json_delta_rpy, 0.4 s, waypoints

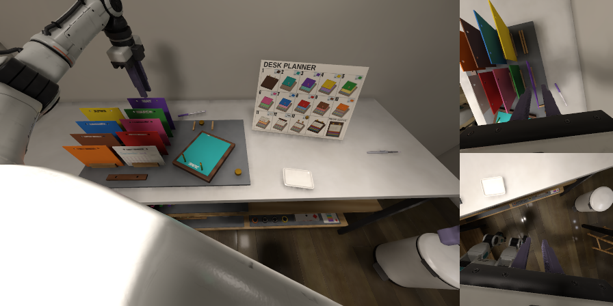R 350 -319 1031, 0 0 -100, 0 -100 0, 30. L 528 566 1009, 5 7 -100, 94 34 7, 27. Base. Head 24 52. Camera 139 31 1342, 57 25 -78, 41 -91 0

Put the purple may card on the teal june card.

{"right": {"position": {"x": 0.0, "y": -0.1, "z": 0.0}}, "left": {"position": {"x": -7.7, "y": 3.9, "z": -37.3}, "rotation": {"roll": -3.9, "pitch": 2.9, "yaw": 5.0}}, "base": {"forward": 0.1, "left": 0.0, "turn_left": 0.0}}
